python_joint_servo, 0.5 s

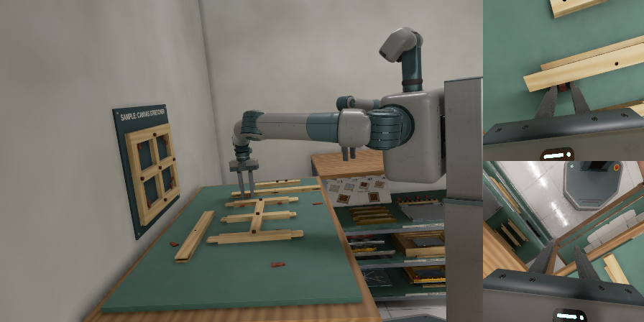R joints 86 58 -73 135 98 -101 -95, 433 -269 973, 0 0 -100, 12 99 0, 52. L joints 97 16 -114 62 -73 74 160, 756 132 871, -1 0 -100, -88 -48 1, 33. Torso joints 658. Base. Camera -338 1301 1314, 68 -71 -17, -73 -67 -12
right.servo_j([1.506, 1.004, -1.280, 2.354, 1.710, -1.759, -1.662])
right.gripper.move(0.052)
left.servo_j([1.701, 0.280, -1.990, 1.079, -1.267, 1.299, 2.799])
left.gripper.move(0.033)
torso.move(0.658)
base.move(0.000, 0.000, 0.000)

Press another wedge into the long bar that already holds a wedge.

left.servo_j([1.701, 0.284, -1.989, 1.086, -1.269, 1.294, 2.799])
base.move(0.000, 0.000, 0.001)
